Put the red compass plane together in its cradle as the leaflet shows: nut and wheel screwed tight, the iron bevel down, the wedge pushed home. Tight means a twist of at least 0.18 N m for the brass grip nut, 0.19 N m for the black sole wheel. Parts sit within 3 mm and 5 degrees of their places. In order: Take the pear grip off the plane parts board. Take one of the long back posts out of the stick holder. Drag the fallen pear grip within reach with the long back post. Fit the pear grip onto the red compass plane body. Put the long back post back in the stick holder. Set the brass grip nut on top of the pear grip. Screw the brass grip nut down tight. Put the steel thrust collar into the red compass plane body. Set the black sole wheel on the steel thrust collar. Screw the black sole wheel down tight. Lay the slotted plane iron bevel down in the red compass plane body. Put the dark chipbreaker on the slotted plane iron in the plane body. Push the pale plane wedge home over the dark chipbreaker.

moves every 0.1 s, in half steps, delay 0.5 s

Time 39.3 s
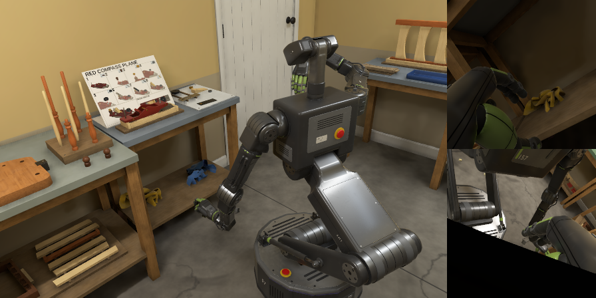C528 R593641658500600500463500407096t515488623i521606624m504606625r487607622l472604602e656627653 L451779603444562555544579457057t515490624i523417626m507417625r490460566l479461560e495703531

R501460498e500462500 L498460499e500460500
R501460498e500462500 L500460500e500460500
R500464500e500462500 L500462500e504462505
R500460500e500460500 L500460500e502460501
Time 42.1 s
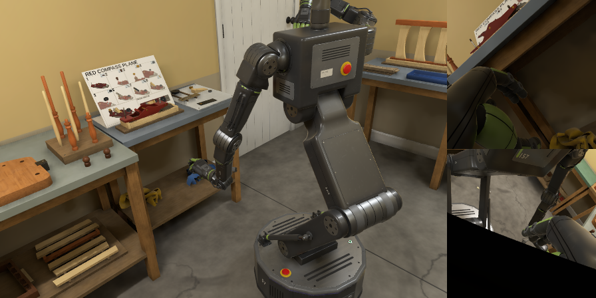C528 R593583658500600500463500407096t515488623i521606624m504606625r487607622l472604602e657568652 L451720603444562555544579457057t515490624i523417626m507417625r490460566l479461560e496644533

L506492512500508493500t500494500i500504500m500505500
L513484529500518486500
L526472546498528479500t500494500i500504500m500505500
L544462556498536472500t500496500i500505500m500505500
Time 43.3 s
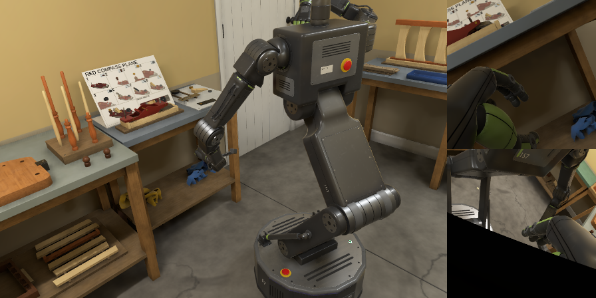C528 R593581658500600500463500407096t515488623i521606624m504606625r487607622l472604602e657566652 L467708620489575565545562436042t515482624i523424626m507424625r490460566l479461559e478630525

L559422500478534482500e454424543
L533442502481524492500e460422553
L518454503485516497500e469432547
L513458502487514498500e480450535
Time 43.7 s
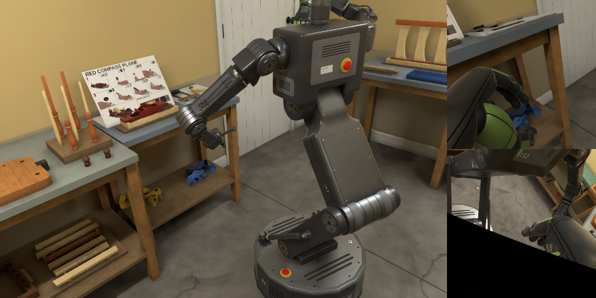C528 R593581658500600500463500407096t515488623i521606624m504606625r487607622l472604602e657566652 L488691622532581548533538414036t515478624i523427625m507427625r490460566l479461559e465616521

L512458501487514498500e488462521
L510456503485514497500e491468513
L508442506484514501500e492466511
L497410508477518508500
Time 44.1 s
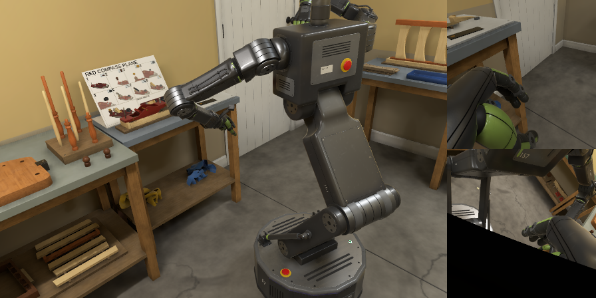C528 R593581658500600500463500407096t515488623i521606624m504606625r487607622l472604602e657566652 L501676622551582524514520403040t515481624i523426625m507426625r490460566l479461560e455600529

L479382509472514519500
L463372508473506525500
L451376507477496528500
Re497500500 L445380505482488529500e497434500
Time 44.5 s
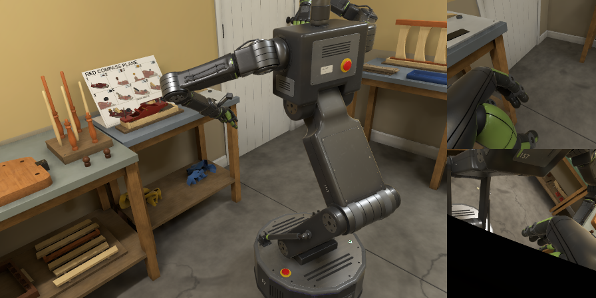C528 R593581658500600500463500407096t515488623i521606624m504606625r487607622l472604602e657566652 L503667622555583511505510401040t515481624i523425625m507426625r490460566l479461560e452590534

L442382503485482531500e500436503
L440382499491478530500e502446494
L441380497496474529500e505448493
L443382491497468528500
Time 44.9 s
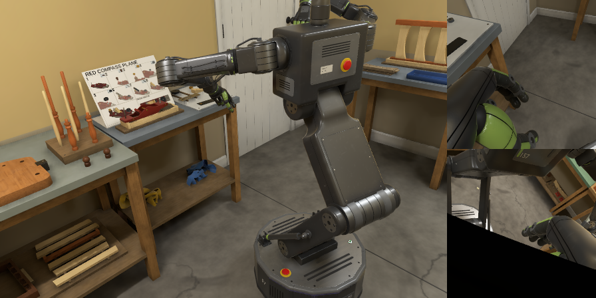C528 R593581658500600500463500407096t515488623i521606624m504606625r487607622l472604602e657566652 L499645623545589491496491400040t515481624i523425625m507426625r490460566l479461560e450577536

L446380486500466527500
L450378481504464525500
L455386477507464522500
L464404474508468516500
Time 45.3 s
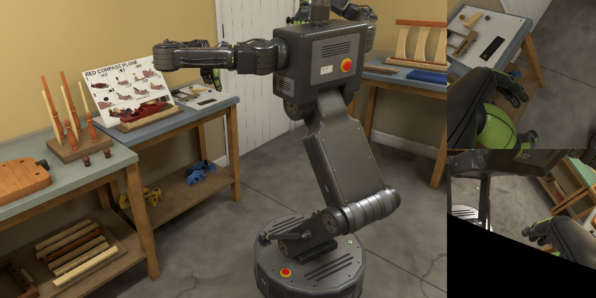C528 R593581658500600500463500407096t515488623i521606624m504606625r487607622l472604602e657565652 L486620623527595486512482402040t515481624i523425625m507426625r490460566l479461560e450564535

L472422477508474513500
L481440482506480509500e505478493
L488456486504486505500e505480496
L493472490502492504500
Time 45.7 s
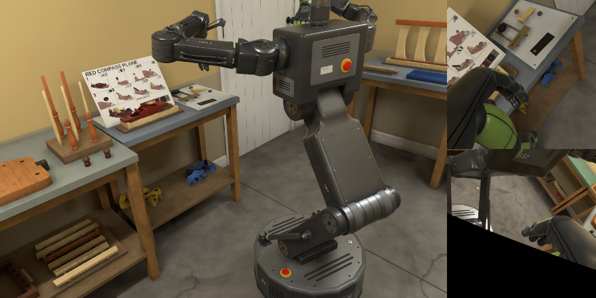C528 R593581658500600500463500407096t515488623i521606624m504606625r487607622l472604602e657566652 L473595621510599491540488409040t515481624i523425625m507426625r490460566l479461560e451555531

L497484493502496504500
hold
L502496497500498500500
hold
